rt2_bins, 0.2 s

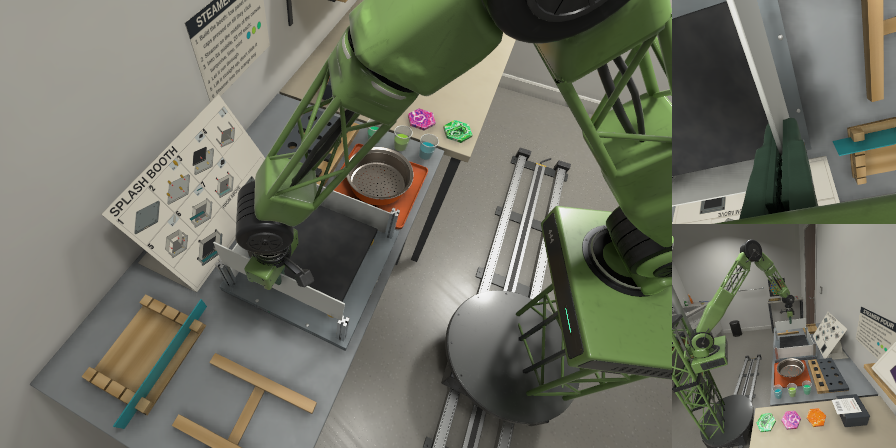R 794 143 196, 3 0 -100, 32 95 0, 2. Base. Camera 646 458 938, 5 -53 -84, -99 -12 2

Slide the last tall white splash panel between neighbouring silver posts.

0 129 128 125 129 131 128 255 128 128 128
